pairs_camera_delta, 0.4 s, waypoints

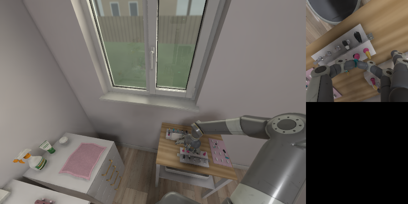R 295 387 837, -1 78 63, -71 -45 54, 4, tips 0 -17 157, 30 104 172, 0 10 158, -30 103 172. Base. Camera 891, 0 -79 -62

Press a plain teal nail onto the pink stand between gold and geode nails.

position x=-1 y=+4 z=+2 rotation rx=+0.0 ry=-0.1 rz=+0.1 grip=+10 thumb thumb_x=+0 thumb_y=-5 thumb_z=+1 index index_x=+0 index_y=+1 index_z=-1 middle middle_x=+0 middle_y=+5 middle_z=+1 ring ring_x=+0 ring_y=+0 ring_z=+0 | base forward=+0 left=+0 turn_left=+0.0
